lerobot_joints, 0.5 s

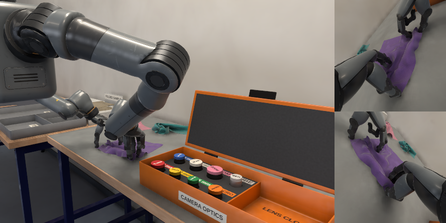R joints 48 66 -100 126 -3 -44 84, 404 -88 15, 1 1 -100, 85 53 1, 20, tips 18 35 120, 26 70 123, 6 72 122, -13 40 63. L joints 19 61 -71 127 3 -48 59, 409 94 16, 2 -1 -100, -86 52 -2, 82, tips 16 3 124, 28 -95 125, 6 -95 124, -13 -41 67. Torso joints 750. Camera -159 -885 397, 67 71 -21, 73 -68 0
{"right_j1.pos": 47.8, "right_j2.pos": 66.1, "right_j3.pos": -100.5, "right_j4.pos": 125.9, "right_j5.pos": -3.3, "right_j6.pos": -43.9, "right_j7.pos": 84.0, "right_grip.pos": 21, "right_thumb_x.pos": 18.3, "right_thumb_y.pos": 34.6, "right_thumb_z.pos": 120.2, "right_index_x.pos": 25.7, "right_index_y.pos": 70.2, "right_index_z.pos": 123.2, "right_middle_x.pos": 5.6, "right_middle_y.pos": 72.2, "right_middle_z.pos": 121.9, "right_ring_x.pos": -13.2, "right_ring_y.pos": 40.5, "right_ring_z.pos": 63.2, "left_j1.pos": 19.3, "left_j2.pos": 61.3, "left_j3.pos": -70.8, "left_j4.pos": 126.5, "left_j5.pos": 3.1, "left_j6.pos": -47.9, "left_j7.pos": 59.0, "left_grip.pos": 85, "left_thumb_x.pos": 16.5, "left_thumb_y.pos": 3.0, "left_thumb_z.pos": 123.5, "left_index_x.pos": 28.0, "left_index_y.pos": -95.1, "left_index_z.pos": 124.5, "left_middle_x.pos": 5.6, "left_middle_y.pos": -95.3, "left_middle_z.pos": 124.4, "left_ring_x.pos": -13.1, "left_ring_y.pos": -40.5, "left_ring_z.pos": 67.1, "t1.pos": 750.4}

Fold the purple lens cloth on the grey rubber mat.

{"right_j1.pos": 46.9, "right_j2.pos": 66.8, "right_j3.pos": -100.5, "right_j4.pos": 126.4, "right_j5.pos": -4.5, "right_j6.pos": -43.8, "right_j7.pos": 84.3, "right_grip.pos": 20, "right_thumb_x.pos": 17.7, "right_thumb_y.pos": 30.2, "right_thumb_z.pos": 122.1, "right_index_x.pos": 25.5, "right_index_y.pos": 65.1, "right_index_z.pos": 124.1, "right_middle_x.pos": 5.6, "right_middle_y.pos": 66.4, "right_middle_z.pos": 123.5, "right_ring_x.pos": -13.3, "right_ring_y.pos": 41.0, "right_ring_z.pos": 58.3, "left_j1.pos": 18.0, "left_j2.pos": 62.4, "left_j3.pos": -70.6, "left_j4.pos": 127.4, "left_j5.pos": 2.0, "left_j6.pos": -47.4, "left_j7.pos": 59.4, "left_grip.pos": 83, "left_thumb_x.pos": 16.7, "left_thumb_y.pos": 1.4, "left_thumb_z.pos": 123.8, "left_index_x.pos": 27.9, "left_index_y.pos": -95.6, "left_index_z.pos": 124.4, "left_middle_x.pos": 5.6, "left_middle_y.pos": -95.3, "left_middle_z.pos": 124.5, "left_ring_x.pos": -13.2, "left_ring_y.pos": -40.5, "left_ring_z.pos": 67.2, "t1.pos": 750.4}
